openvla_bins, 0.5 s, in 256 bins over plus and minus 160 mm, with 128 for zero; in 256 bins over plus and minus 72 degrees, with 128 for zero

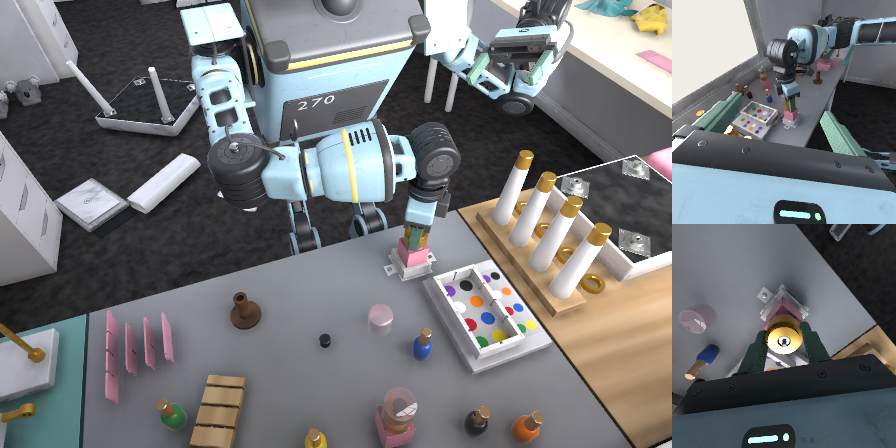R 159 21 825, 1 66 75, 30 -72 62, 45. L 312 -277 789, -58 76 -30, -68 -24 69, 110. Base. Camera 737, -2 -66 -75

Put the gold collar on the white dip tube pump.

128 130 131 128 129 129 82 128 128 128 128 128 128 255 128 128 128
